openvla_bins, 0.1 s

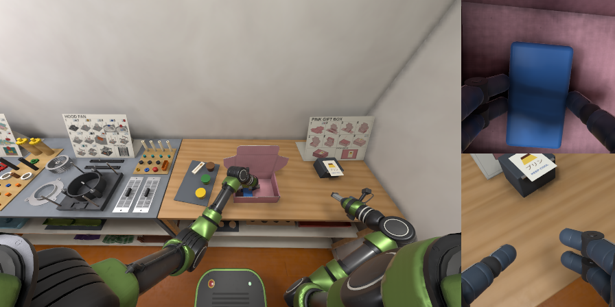R 507 199 689, 32 -5 95, 88 38 -28, 40, tips 0 -29 145, 12 28 147, -12 28 146. L 100 210 908, -1 51 86, 100 0 1, 50, tips 0 34 146, 12 -34 147, -12 -34 146. Base. Head 0 48. Camera 838, 0 -67 -74

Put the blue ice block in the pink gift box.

128 128 128 128 128 128 80 128 128 128 128 128 128 128 128 128 128 127 127 128 128 128 74 128 136 130 128 120 130 128 122 129 128 128 128 128 128
